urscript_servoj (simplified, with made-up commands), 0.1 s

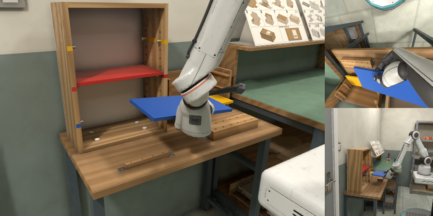R joints -26 26 131 -102 49 -43, 568 -5 153, 73 -67 -11, -7 9 -99, 5, tips 21 53 177, 30 81 178, 6 79 178, -18 77 173, -40 77 154. Torso joints 515. Base. Camera -87 561 480, 80 -49 -35, -52 -85 0
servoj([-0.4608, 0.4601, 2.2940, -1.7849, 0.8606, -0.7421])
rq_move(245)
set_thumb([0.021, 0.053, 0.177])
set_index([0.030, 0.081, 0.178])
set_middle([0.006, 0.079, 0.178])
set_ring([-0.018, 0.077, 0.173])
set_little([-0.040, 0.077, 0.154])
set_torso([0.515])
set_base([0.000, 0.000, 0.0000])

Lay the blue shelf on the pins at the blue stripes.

servoj([-0.5754, 0.4764, 2.2397, -1.6761, 0.8871, -0.7639])
rq_move(255)
set_thumb([0.027, 0.096, 0.156])
set_index([0.029, 0.060, 0.170])
set_middle([0.006, 0.068, 0.173])
set_ring([-0.017, 0.069, 0.169])
set_little([-0.040, 0.076, 0.154])
set_base([0.000, 0.000, 0.0001])
